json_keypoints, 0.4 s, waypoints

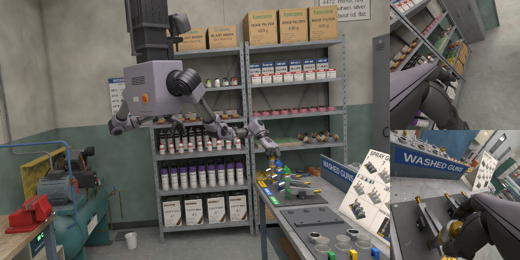R 579 -278 143, 0 1 -100, -11 -99 -1, 43, tips 16 17 124, 23 75 125, 5 74 126, -12 43 56, -28 41 50. L 401 362 283, 0 0 -100, -100 0 0, 96, tips 15 12 123, 26 -105 124, 5 -106 125, -16 -106 122, -40 -102 103. Base. Camera -892 -1358 583, 64 76 -13, 76 -65 -8
{"right": {"points": [579.7, -278.9, 262.9, 582.8, -246.9, 143.1, 575.9, -309.1, 142.7], "thumb": [15.9, 17.0, 124.3], "index": [23.0, 74.7, 125.5], "middle": [5.0, 74.4, 125.6], "ring": [-11.8, 43.3, 55.6], "little": [-27.8, 40.6, 50.5]}, "left": {"points": [400.9, 362.2, 402.7, 342.9, 362.2, 282.8, 458.9, 362.1, 282.7], "thumb": [15.0, 12.0, 123.1], "index": [25.9, -105.4, 124.4], "middle": [5.0, -106.2, 125.3], "ring": [-16.1, -106.3, 121.7], "little": [-39.7, -102.0, 103.2]}, "base": [0.0, 0.0, 0.000]}

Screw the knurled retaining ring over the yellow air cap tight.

{"right": {"points": [579.0, -278.4, 262.4, 556.5, -251.9, 142.7, 600.5, -303.3, 142.1], "thumb": [15.3, 15.4, 124.4], "index": [22.9, 77.2, 125.4], "middle": [5.0, 77.4, 125.6], "ring": [-11.8, 41.3, 59.6], "little": [-27.9, 39.6, 54.5]}, "left": {"points": [400.7, 362.2, 402.7, 342.7, 362.2, 282.7, 458.7, 362.2, 282.7]}, "base": [-0.1, -0.1, 0.000]}
